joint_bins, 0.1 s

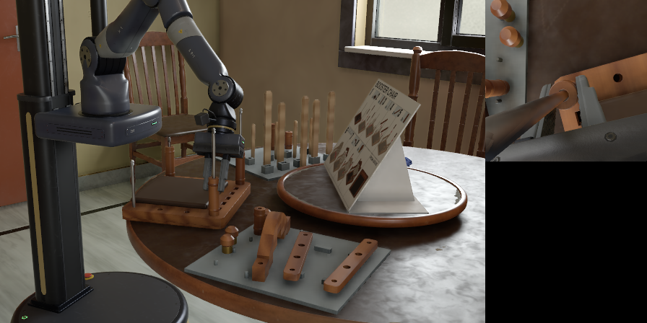R joints 23 62 67 -36 41 -96, 583 -315 99, 8 -45 -89, -99 -17 0, 24. Torso joints 546. Base. Camera 1184 -1518 535, -39 88 -27, 91 40 1

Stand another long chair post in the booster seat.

128 128 128 127 128 129 82 128 128 128 128
